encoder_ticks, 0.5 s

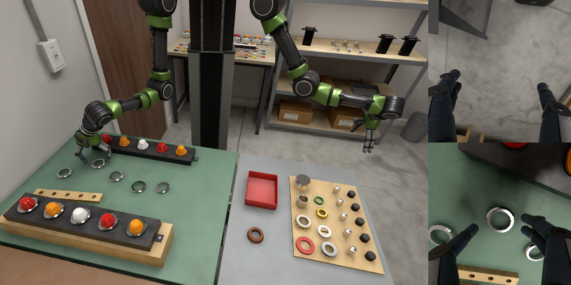R joints 31 2 102 -28 -75 -134, 435 -489 37, 0 0 -100, -23 97 0, 73, tips 0 -46 146, 12 44 147, -12 44 147. L joints 61 33 62 -37 -112 -70, 294 725 58, 0 0 -100, -100 0 0, 126, tips 0 75 145, 12 -74 147, -12 -74 147. Torso joints 667. Camera 1165 -7 761, -76 2 -65, 1 100 3
2399,2069,3208,1727,1192,523,73,0,-46,146,12,44,147,-12,44,147,2738,2419,2752,1625,774,1256,126,0,75,145,12,-74,147,-12,-74,147,667

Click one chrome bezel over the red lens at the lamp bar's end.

2399,2065,3176,1722,1224,541,55,0,-36,146,12,35,147,-12,35,147,2738,2419,2752,1625,774,1256,126,0,75,145,12,-74,147,-12,-74,147,667
